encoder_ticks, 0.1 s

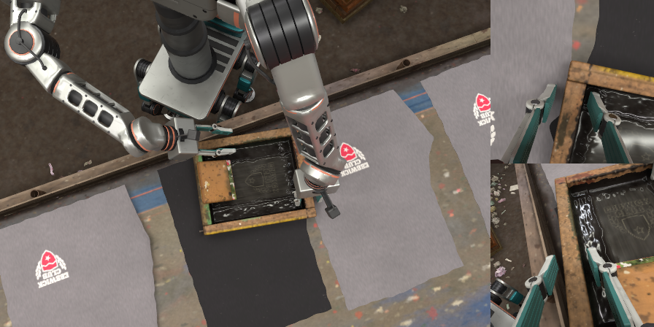R joints 79 -16 -95 64 -73 60 -77, 355 331 35, -43 63 -64, 82 57 0, 46. L joints 143 18 140 114 36 24 -51, 405 607 28, 14 9 -99, 57 -82 0, 49. Torso joints 302. Camera 582 506 1087, -18 -9 -98, -42 91 -1
2948,1868,970,2781,1213,2732,1173,46,3671,2253,3637,3350,2456,2318,1463,49,302

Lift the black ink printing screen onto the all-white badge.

2947,1867,969,2778,1212,2732,1172,46,3671,2254,3639,3351,2458,2315,1463,49,302
